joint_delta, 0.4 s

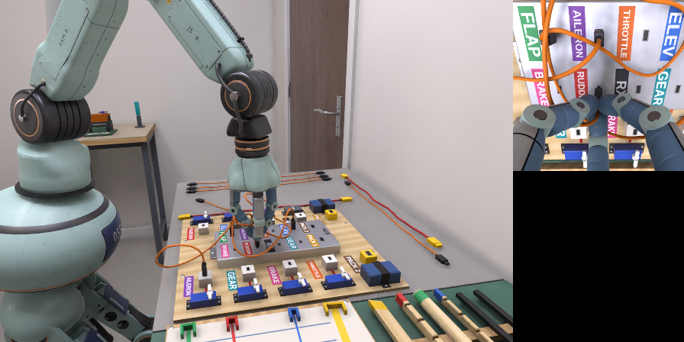R joints 34 27 106 7 40 -9, 386 -271 64, 1 0 -100, 86 -51 1, 1, tips 0 -8 147, 7 4 147, -8 4 147. Torso joints 270. Base. Camera 302 -831 367, 15 94 -31, 98 -17 -4

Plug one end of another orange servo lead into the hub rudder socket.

R493503500494499599499t500501500i500500499m502500499 B500500500
